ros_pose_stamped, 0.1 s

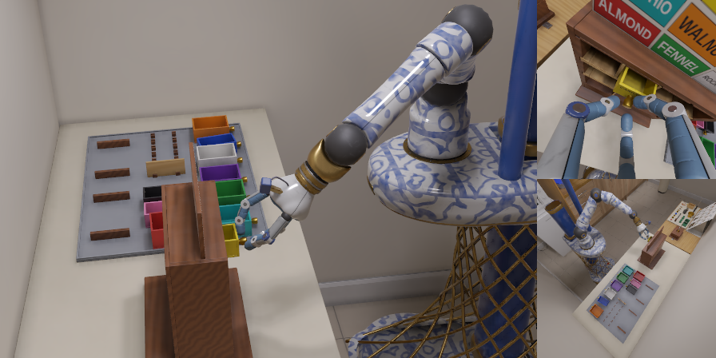R 543 401 1014, 71 1 -71, 2 -100 1, 23, tips 0 -20 147, 17 10 146, -17 10 146. Base. Camera 634 1663 1871, -9 -86 -50, -99 12 -3
pose: {position: {x: 0.5433, y: 0.4009, z: 1.0139}, orientation: {x: 0.924, y: 0.010, z: 0.383, w: 0.000}}
gripper: {position: 0.0231}
thumb: {thumb_x: 0.0000, thumb_y: -0.0195, thumb_z: 0.1468}
index: {index_x: 0.0167, index_y: 0.0101, index_z: 0.1462}
middle: {middle_x: -0.0169, middle_y: 0.0101, middle_z: 0.1463}
base: {forward: 0.0000, left: 0.0000, turn_left: 0.000}

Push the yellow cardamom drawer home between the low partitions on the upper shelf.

pose: {position: {x: 0.5624, y: 0.4005, z: 1.0136}, orientation: {x: 0.923, y: 0.011, z: 0.383, w: -0.002}}
gripper: {position: 0.0228}
index: {index_x: 0.0166, index_y: 0.0094, index_z: 0.1465}
middle: {middle_x: -0.0166, middle_y: 0.0102, middle_z: 0.1463}
base: {forward: -0.0001, left: 0.0002, turn_left: 0.000}
